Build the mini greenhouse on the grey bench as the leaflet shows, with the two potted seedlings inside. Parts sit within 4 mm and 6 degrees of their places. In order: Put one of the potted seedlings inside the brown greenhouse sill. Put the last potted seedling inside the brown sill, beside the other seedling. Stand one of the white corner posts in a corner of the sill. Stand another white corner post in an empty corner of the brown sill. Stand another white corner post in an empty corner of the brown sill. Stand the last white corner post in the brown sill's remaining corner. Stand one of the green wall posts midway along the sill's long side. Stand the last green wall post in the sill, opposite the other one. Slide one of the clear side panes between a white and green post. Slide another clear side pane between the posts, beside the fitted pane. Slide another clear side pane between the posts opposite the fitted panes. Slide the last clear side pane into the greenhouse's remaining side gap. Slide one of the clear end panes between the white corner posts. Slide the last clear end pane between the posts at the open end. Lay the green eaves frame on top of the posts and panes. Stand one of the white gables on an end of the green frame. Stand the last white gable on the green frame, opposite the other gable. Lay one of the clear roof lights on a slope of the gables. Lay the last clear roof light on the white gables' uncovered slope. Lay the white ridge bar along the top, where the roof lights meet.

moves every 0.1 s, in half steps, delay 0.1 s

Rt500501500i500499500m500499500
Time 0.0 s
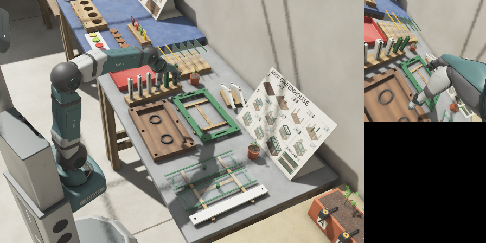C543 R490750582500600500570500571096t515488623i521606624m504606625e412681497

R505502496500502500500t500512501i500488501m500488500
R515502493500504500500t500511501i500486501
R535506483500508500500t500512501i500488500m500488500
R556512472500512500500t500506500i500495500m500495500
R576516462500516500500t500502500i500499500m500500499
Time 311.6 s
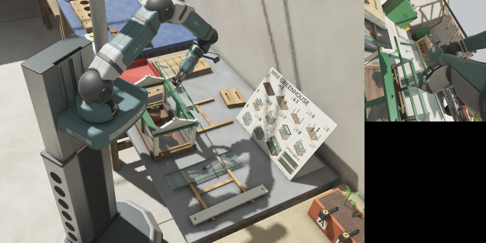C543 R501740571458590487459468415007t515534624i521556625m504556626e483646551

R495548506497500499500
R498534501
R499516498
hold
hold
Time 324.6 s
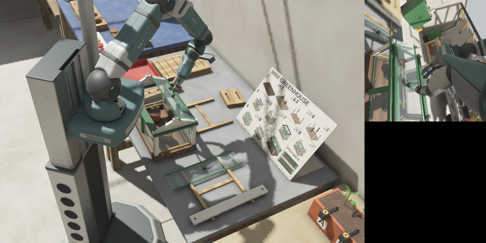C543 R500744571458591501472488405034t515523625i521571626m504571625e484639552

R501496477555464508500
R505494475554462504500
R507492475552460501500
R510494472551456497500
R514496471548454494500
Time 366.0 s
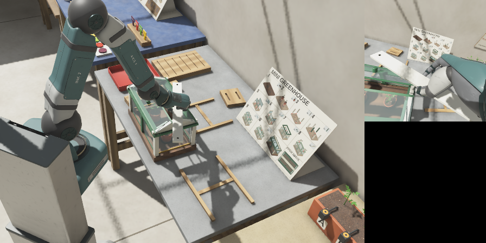C543 R502736526496591541599498513021t515521624i516569625m506545562e442613473

B501500465
R501498496 B500500452
B500500442
B500500434
R502500499500500500500 B501500429
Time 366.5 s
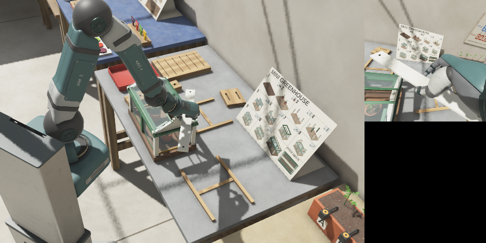C543 R514736513502591540600498499021t515521624i516569625m506545562e446613469

B500500426
B500500426
B500500429
B501500435
B500500444
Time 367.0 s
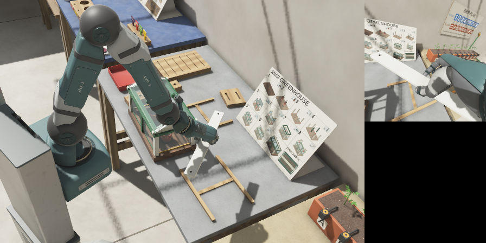C543 R529736482513591538596498472021t515521624i516569625m506545562e452613458

B500500454
R498500501 B500500466
B500500481
R501500502
hold
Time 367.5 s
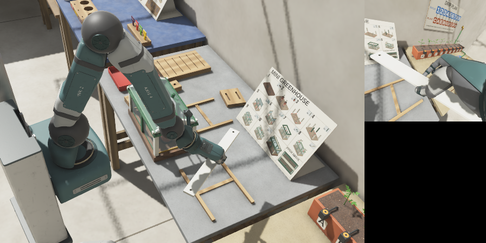C543 R534736464518591536591498458021t515521624i516569625m506545562e454613452

hold
hold
R497500511500498500500
R493500525500494500500
R486500548500488500500
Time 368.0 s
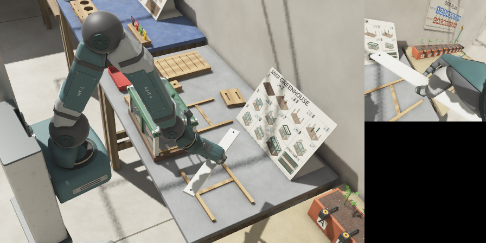C543 R534736465518591536591499459021t515521624i516569625m506545562e454613452

R480502571500480500500
R473502590500476500500
R466502600500472500500
R463502604500472500500
R461504604502472499500
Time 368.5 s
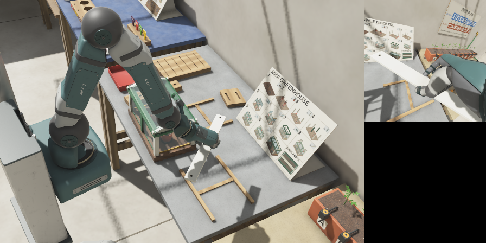C543 R528737484511592538597498476021t515521624i516569625m506545562e453613457

R457504603502472499500
R452502601500472500500
R447500600501472502500
R445502601503472501500
R445502601502472499500
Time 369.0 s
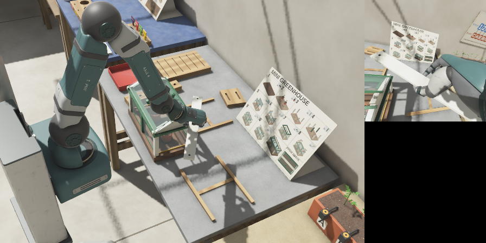C543 R517738509501592540600498502021t515521624i516569625m506545562e451613465

R445502601502472499500
R443502601502472499500
R441504602501472502500
R441504602501474502500t503516496i502485496
R441504600502474499500
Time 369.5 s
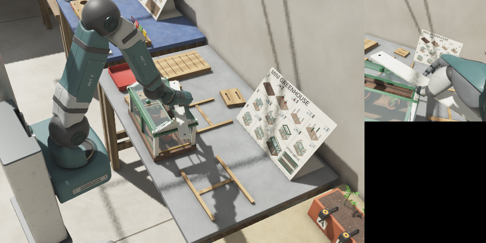C543 R503739535491592539596498527021t515521624i516569625m506545562e450615475

R440502598502476499500
R442504595500476500500
R450510582500480500500
R459518565502486499500
R471520542503492501500
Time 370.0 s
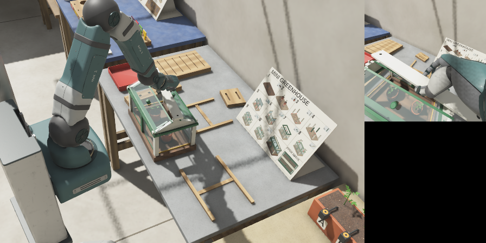C543 R489740559483592536588497547021t517521624i516569625m506545562e448619486

R484516524502496499500
R492510509500498500500
Rt500516497
hold
hold
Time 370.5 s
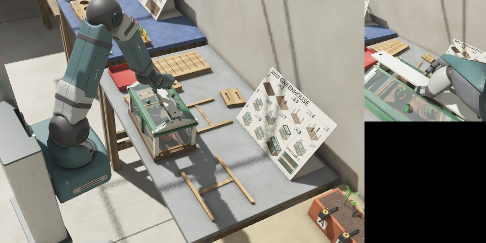C543 R485744565481592536586498551021t517521624i516569625m506545562e448622491

hold
hold
hold
hold
R502502499
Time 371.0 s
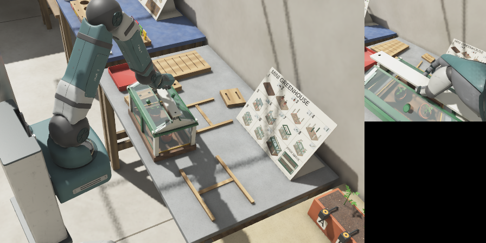C543 R485744565481592536586498551021t515521624i516569625m506545562e448622491

R502506499
R500508500
R500506500499498498500
R499504498
hold
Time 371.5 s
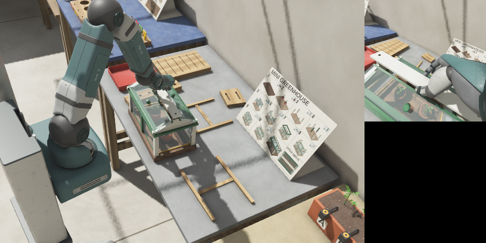C543 R485746565482592535586497552021t515521624i516569625m506545562e449623492

hold
R500500500
hold
hold
R500500500
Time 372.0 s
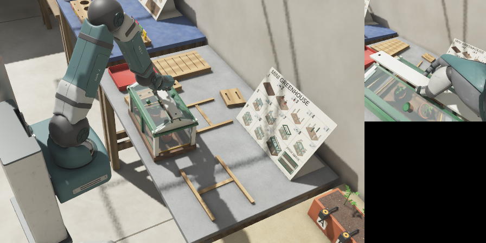C543 R485746565482592535585497552021t515521624i516569625m506545562e449623492

R500500500501502502500
R501500502
hold
hold
hold
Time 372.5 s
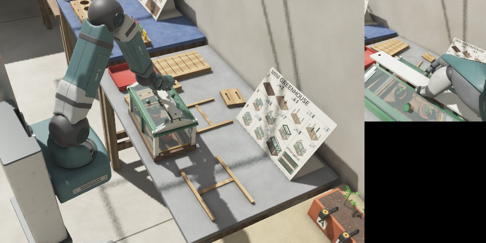C543 R485746565481592536586498551021t515521624i516569625m506545562e449623492

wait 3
R500502500
R500504500
R500506500
R500508500t502516496i501485496
R500506500
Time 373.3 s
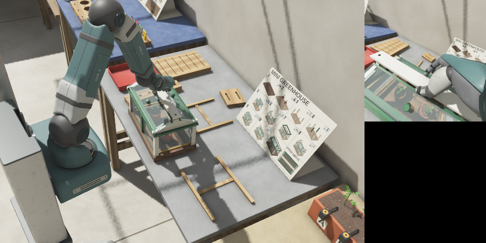C543 R485747566481592536586498551021t515521624i516569625m506545562e449624493

R500504500
hold
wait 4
R499502498
R499504498
R502506499
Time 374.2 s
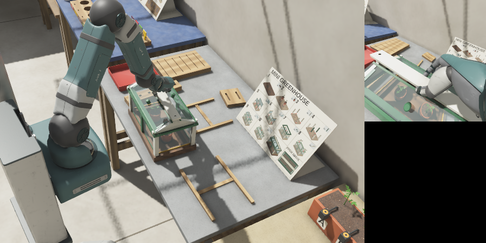C543 R485748566481592536586498551020t515521624i515569625m506545562e450624494

R502508499
R500506500
R500504500
hold
hold
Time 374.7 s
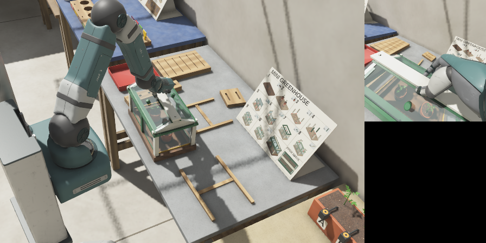C543 R485750566481592536586498551020t515521624i515569625m506545562e451625495

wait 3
R502502499t501508499i501492499
Rt500499500i500499500
Rt500498500i500502500
Rt500496500i500504500
Rt500490500i500512500m500499503
Rt500487500i500514500m500499507
Rt500493500i501510500m500499509
hold
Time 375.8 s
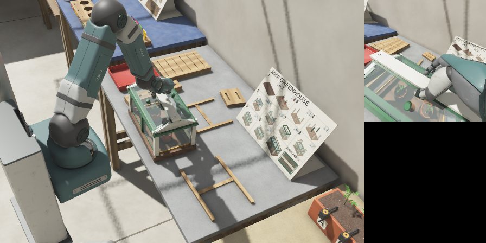C543 R485750566481592536586498551036t515511624i514581626m506544566e451626495

Rm500500505
hold
hold
hold
R500492500
R499484498
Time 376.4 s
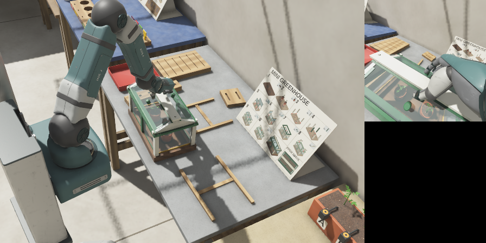C543 R485750566481592536586498551040t515509624i515585626m506544574e451626495

R499466498
R497448497
R496426493
R495412489
R492408488
